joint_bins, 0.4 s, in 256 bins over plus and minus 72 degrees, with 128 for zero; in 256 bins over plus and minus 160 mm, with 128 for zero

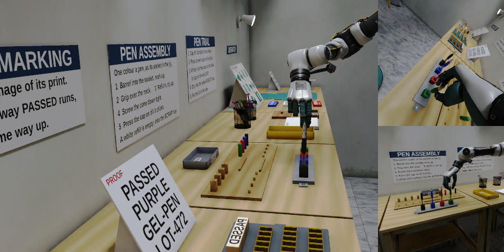R joints -13 59 110 70 -53 -25, 385 -390 130, -1 -1 -100, 80 60 -1, 14, tips 15 32 124, 23 62 125, 6 62 125, -10 40 65, -22 39 59. Torso joints 457. Base. Camera 1478 355 394, -62 -76 -20, -77 64 -5

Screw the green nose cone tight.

138 124 120 141 112 101 38 128 128 128 128 128 128 128 128 128 128 128 129 129 128 129 128 128 128 128
